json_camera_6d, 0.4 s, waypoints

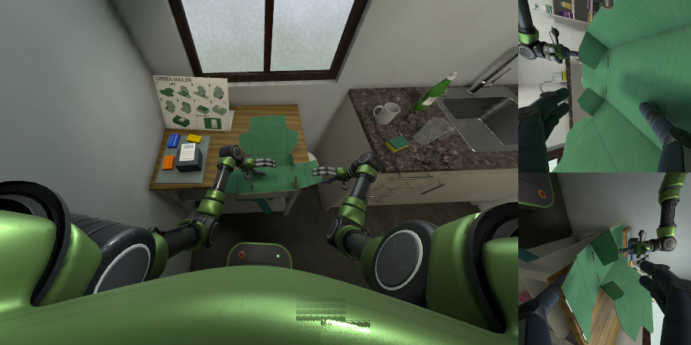R 291 25 865, -91 15 38, -41 -45 -80, 99, tips 0 -59 145, 12 57 147, -12 57 147. L 47 -18 910, 92 17 36, -40 42 81, 99, tips 0 58 145, 12 -57 147, -12 -57 147. Base. Camera 864, 0 -47 -88
{"right": {"position": [0.291, 0.025, 0.865], "rotation": [-0.056, 0.883, -0.466, -0.408, -0.447, -0.796], "gripper": 0.099, "thumb": [0.000, -0.059, 0.145], "index": [0.012, 0.057, 0.147], "middle": [-0.012, 0.057, 0.147]}, "left": {"position": [0.047, -0.018, 0.910], "rotation": [0.011, 0.891, -0.454, -0.399, 0.421, 0.815], "gripper": 0.099, "thumb": [0.000, 0.058, 0.145], "index": [0.012, -0.057, 0.147], "middle": [-0.012, -0.057, 0.147]}, "base": [0.000, 0.000, 0.000]}

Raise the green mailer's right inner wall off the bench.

{"right": {"position": [0.223, -0.023, 0.800], "rotation": [-0.053, 0.882, -0.467, -0.404, -0.447, -0.798], "gripper": 0.099, "thumb": [0.000, -0.059, 0.146], "index": [0.012, 0.057, 0.146], "middle": [-0.012, 0.057, 0.146]}, "left": {"position": [0.045, -0.009, 0.918], "rotation": [0.012, 0.884, -0.467, -0.407, 0.431, 0.806], "gripper": 0.126, "thumb": [0.000, 0.090, 0.134], "index": [0.012, -0.058, 0.147], "middle": [-0.012, -0.058, 0.147]}, "base": [0.000, 0.000, 0.000]}
